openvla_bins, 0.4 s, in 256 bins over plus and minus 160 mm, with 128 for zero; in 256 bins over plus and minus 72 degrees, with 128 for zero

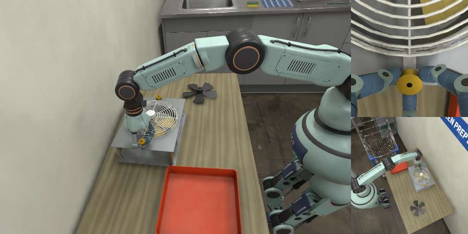R -128 93 882, 7 75 65, 76 38 -52, 24, tips 0 -20 146, 18 10 146, -17 10 146. Base. Camera 1563, -7 -75 -65

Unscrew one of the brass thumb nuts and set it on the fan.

128 125 125 128 128 128 16 128 128 128 128 128 128 129 127 128 128 128 128
